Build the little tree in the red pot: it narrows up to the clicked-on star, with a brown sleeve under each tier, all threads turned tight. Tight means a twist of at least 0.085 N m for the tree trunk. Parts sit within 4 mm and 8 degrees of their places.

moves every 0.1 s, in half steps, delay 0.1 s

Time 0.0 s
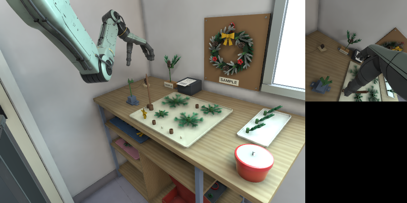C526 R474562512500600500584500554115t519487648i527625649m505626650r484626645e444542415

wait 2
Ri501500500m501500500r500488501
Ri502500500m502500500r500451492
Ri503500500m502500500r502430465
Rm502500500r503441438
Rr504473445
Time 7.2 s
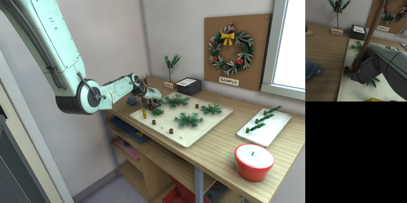C526 R484622485484593534591500542022t520532649i531573650m508574650r487549580e443549369

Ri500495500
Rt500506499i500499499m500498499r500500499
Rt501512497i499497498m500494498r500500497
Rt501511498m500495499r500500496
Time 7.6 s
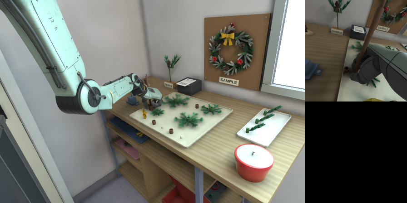C526 R484622485484593534591500542020t519533649i531571650m508573649r487549579e443549369

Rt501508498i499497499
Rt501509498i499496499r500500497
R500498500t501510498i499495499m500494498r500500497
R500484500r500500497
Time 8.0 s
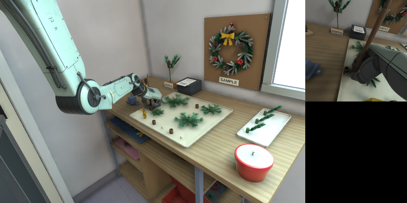C526 R484622484484593534591500542019t520535648i530572650m508573650r487549576e443549369

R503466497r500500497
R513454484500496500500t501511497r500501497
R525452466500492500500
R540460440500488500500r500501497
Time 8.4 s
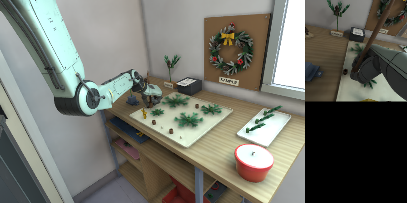C526 R485616483484593533590500543018t520535649i530571650m509573650r487549572e443549367

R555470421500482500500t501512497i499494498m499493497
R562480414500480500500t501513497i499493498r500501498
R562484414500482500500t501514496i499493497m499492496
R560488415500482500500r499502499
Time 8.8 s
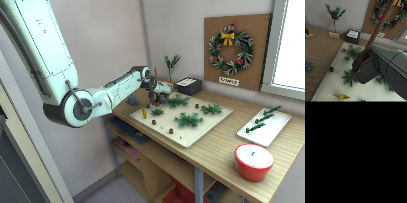C526 R496609467480593531585500553018t520535648i530571650m508573650r487550569e440550356

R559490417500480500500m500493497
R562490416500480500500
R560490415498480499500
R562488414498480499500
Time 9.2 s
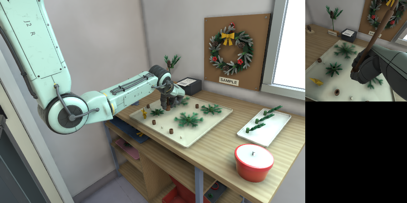C526 R509606449475592529576500565017t520535648i530571649m508572649r486552568e439550353

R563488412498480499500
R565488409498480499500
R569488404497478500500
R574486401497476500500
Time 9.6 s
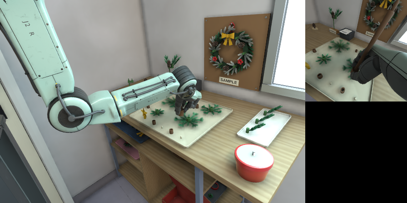C526 R525603426472593525564499577017t520535648i531571649m508573649r486552568e447550355

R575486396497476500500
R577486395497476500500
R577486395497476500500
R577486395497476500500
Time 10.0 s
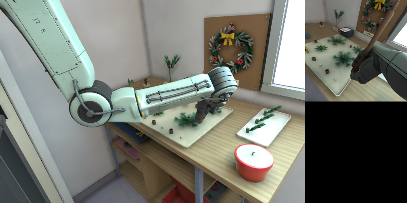C526 R541600403468593520549498587017t520535648i531571649m508573649r486552568e465546354

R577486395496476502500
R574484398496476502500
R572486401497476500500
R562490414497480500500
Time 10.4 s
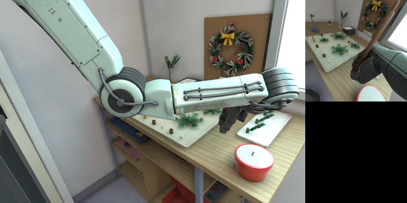C526 R555597383465593514535499594017t520535648i531571649m508573649r486552568e483540350

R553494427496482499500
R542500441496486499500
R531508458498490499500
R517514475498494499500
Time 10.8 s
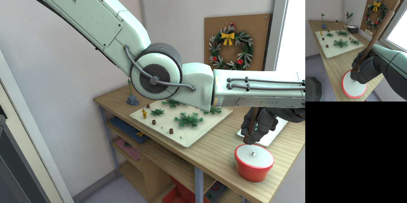C526 R567596365463593509522500597017t520535648i531571649m508573649r486552568e503527342

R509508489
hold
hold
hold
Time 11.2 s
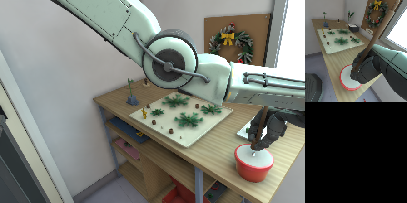C526 R569598362463593507520500598017t520535648i531571649m508573649r486552568e508522341

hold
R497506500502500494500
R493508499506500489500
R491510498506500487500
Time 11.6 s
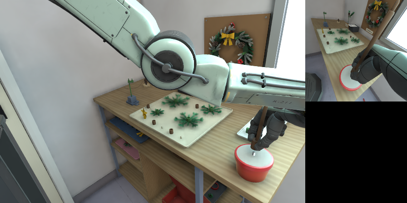C526 R569599362466594508520498598017t520535648i531571649m508573649r486552568e504525341

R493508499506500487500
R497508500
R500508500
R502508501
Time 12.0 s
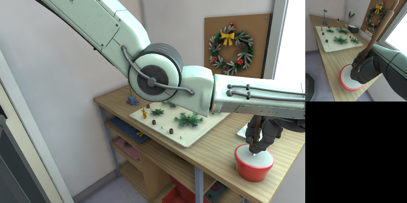C526 R568600362473596511519494598017t520535648i531571649m508573649r486552568e501528340

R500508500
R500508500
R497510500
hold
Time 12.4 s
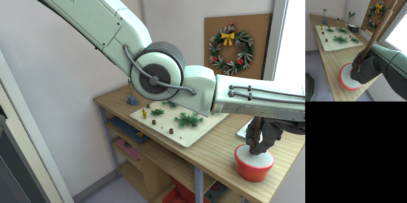C526 R568602362473596511519494598017t520535648i531571649m508572649r486552568e502527340

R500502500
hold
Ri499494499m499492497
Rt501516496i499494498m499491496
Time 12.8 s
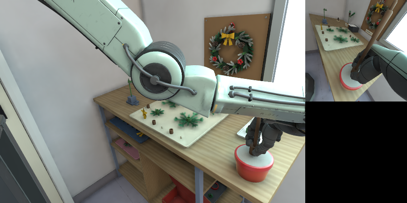C526 R568603362473596511519494598017t520535648i531571649m508572649r486552568e502527340

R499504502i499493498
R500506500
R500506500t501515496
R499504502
